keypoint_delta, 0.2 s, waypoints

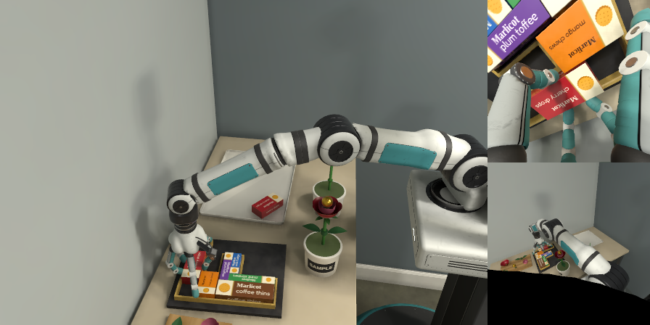R -175 953 868, 1 100 1, -99 1 12, 53, tips 0 -35 147, 105 -34 137, 20 28 146, -20 27 147, -100 -33 140. Base. Camera 1001, -2 57 82, 100 3 0

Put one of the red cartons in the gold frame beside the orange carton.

R500502500496501500505501499i500500500l499500500 B500500500
